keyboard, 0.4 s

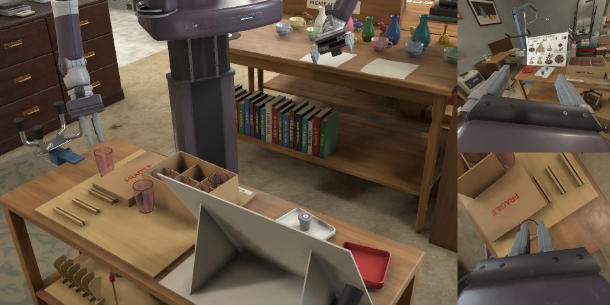R -417 665 1292, 22 89 -41, -88 1 -47, 20. L 277 492 1446, -21 7 -97, -90 37 22, 94. Base. Camera 796, -2 49 87, 100 5 0

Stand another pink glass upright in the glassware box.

R> a4 f14 s3 e1
